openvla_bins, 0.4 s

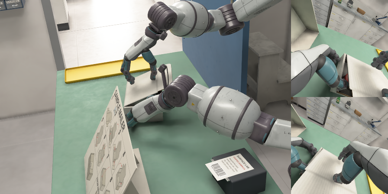R -13 -77 1496, 18 85 49, -98 14 13, 61, tips 21 17 153, 30 99 155, 6 99 154. L -9 56 1437, -6 14 99, 84 -53 12, 82, tips 25 -6 153, 30 -107 155, 6 -109 154. Base. Camera 1675, -9 -86 -50

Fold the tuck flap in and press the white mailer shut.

128 128 128 128 128 128 137 128 128 128 128 128 128 128 128 128 127 122 122 127 128 127 187 126 133 128 128 125 128 128 126 128 128 128 128
